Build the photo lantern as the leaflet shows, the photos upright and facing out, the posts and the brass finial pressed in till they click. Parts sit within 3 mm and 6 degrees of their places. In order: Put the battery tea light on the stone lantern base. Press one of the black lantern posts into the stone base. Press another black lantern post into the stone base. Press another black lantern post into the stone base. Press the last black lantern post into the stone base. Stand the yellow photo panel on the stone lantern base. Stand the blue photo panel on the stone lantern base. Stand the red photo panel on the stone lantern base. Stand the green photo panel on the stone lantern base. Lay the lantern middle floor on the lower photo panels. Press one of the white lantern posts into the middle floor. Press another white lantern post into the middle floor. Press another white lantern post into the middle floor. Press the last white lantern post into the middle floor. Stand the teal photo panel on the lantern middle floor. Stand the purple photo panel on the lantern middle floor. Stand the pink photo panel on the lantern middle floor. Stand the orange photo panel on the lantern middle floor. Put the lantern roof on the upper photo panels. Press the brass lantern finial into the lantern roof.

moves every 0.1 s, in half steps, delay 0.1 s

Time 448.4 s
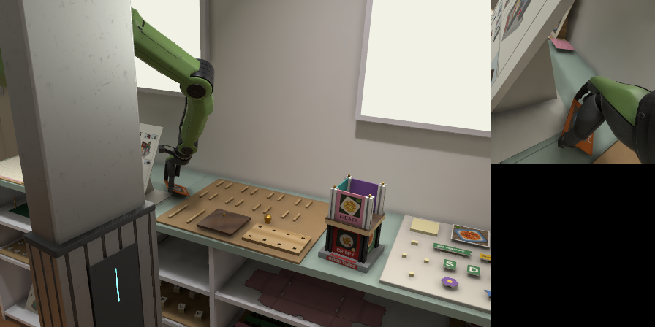C521 R434660621478597493470500595057t515497624i515595625m507544568r490541561e469555562

R500500500
hold
R500498500r500500499
R500490502502492496500t500506501m500500499
R502480504504484492500
R506470504504478494500
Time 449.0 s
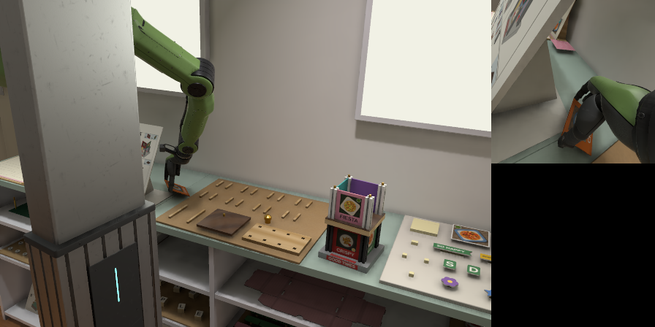C521 R434659621480598493466500594057t515497624i515595625m507544568r490541560e470553563

R512464503500474498500
R518460499498472502500
R524460497496470506500
R532466492494472508500
